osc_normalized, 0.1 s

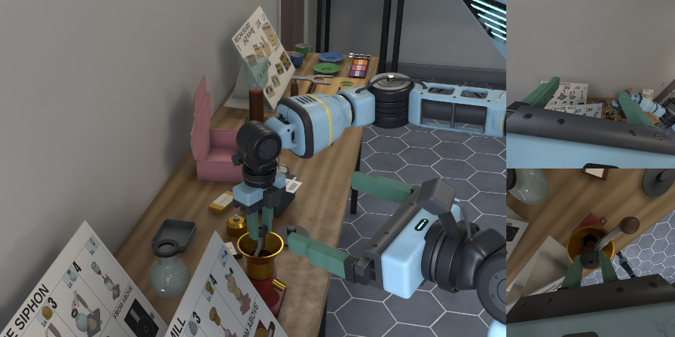R 578 -147 997, -1 0 -100, -52 -85 0, 30. L 380 362 1401, 89 -46 -7, -44 -88 16, 110. Base. Camera 324 950 1792, 21 -84 -50, -97 -23 -2

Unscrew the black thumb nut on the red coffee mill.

[-0.002, -0.001, 0.000, 0.000, 0.000, 0.325, 0.99, 0.000, 0.000, 0.000, 0.000, 0.000, 0.000, -1.00, 0.000, 0.000, 0.000]
